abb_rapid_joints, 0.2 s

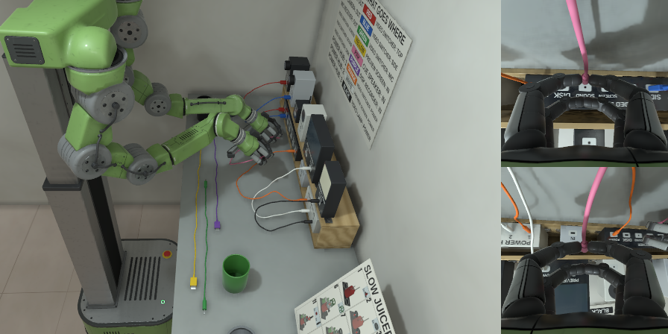R joints -38 -27 65 60 -9 -64 -38, 560 59 129, 76 13 -64, -17 99 0, 6, tips 18 -11 130, 18 12 130, -18 6 129, -18 -5 129. L joints 14 -18 50 53 30 -40 -104, 641 286 44, 80 0 -60, 0 100 0, 6, tips 18 12 131, 18 -10 131, -18 -6 129, -18 5 129. Torso joints 803. Base. Camera 323 -1018 1070, 12 73 -68, 99 -8 9
T_ROB_R: MoveAbsJ [-37.6,-27.0,65.4,60.1,-8.6,-63.8,-38.2], vmax, fine, tool0;
T_ROB_R: g_MoveTo 6.3;
T_ROB_R: Set_thumb [18.3,-10.6,130.2];
T_ROB_R: Set_index [18.4,11.7,130.2];
T_ROB_R: Set_middle [-18.4,5.6,128.7];
T_ROB_R: Set_ring [-18.4,-5.1,129.1];
T_ROB_L: MoveAbsJ [13.7,-18.1,50.3,53.1,29.6,-39.8,-104.2], vmax, fine, tool0;
T_ROB_L: g_MoveTo 6.2;
T_ROB_L: Set_thumb [18.2,11.8,130.8];
T_ROB_L: Set_index [18.4,-10.4,130.7];
T_ROB_L: Set_middle [-18.4,-5.7,129.3];
T_ROB_L: Set_ring [-18.4,5.1,128.9];
Set_torso [803.3];
Set_base [0.0,0.0,0.0];

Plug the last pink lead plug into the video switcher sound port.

T_ROB_R: MoveAbsJ [-37.5,-26.8,65.4,59.9,-8.5,-63.8,-38.3], vmax, fine, tool0;
T_ROB_R: g_MoveTo 0.0;
T_ROB_R: Set_thumb [18.4,-4.2,126.2];
T_ROB_R: Set_index [17.4,-0.3,123.3];
T_ROB_R: Set_middle [-18.4,-2.6,123.5];
T_ROB_R: Set_ring [-18.4,3.9,122.9];
T_ROB_L: MoveAbsJ [13.6,-17.9,50.2,52.9,29.5,-39.8,-104.1], vmax, fine, tool0;
T_ROB_L: g_MoveTo 0.0;
T_ROB_L: Set_thumb [18.1,4.7,126.8];
T_ROB_L: Set_index [18.4,2.5,122.7];
T_ROB_L: Set_middle [-18.4,3.3,124.2];
T_ROB_L: Set_ring [-18.4,-3.9,123.8];
Set_base [-0.2,-0.1,0.0];
